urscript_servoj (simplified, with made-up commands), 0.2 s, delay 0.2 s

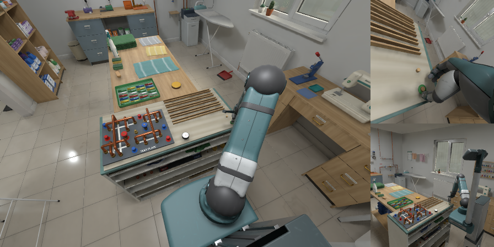R joints 44 41 109 -8 0, 483 -387 61, 0 0 -100, 72 -69 0, 37, tips 15 21 125, 24 73 125, 6 73 126. Torso joints 727. Base. Head -21 51. Camera 11 146 792, 58 -22 -78, -35 -94 0
servoj([0.7676, 0.7243, 1.9033, -0.1317, -0.0037])
rq_move(156)
set_thumb([0.015, 0.021, 0.125])
set_index([0.024, 0.073, 0.125])
set_middle([0.006, 0.073, 0.126])
set_torso([0.727])
set_base([0.000, 0.000, 0.0000])
set_head([-0.3603, 0.8962])

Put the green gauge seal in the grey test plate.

servoj([0.7702, 0.7342, 1.9042, -0.1452, -0.0068])
set_thumb([0.015, 0.020, 0.124])
set_base([0.000, 0.000, 0.0001])
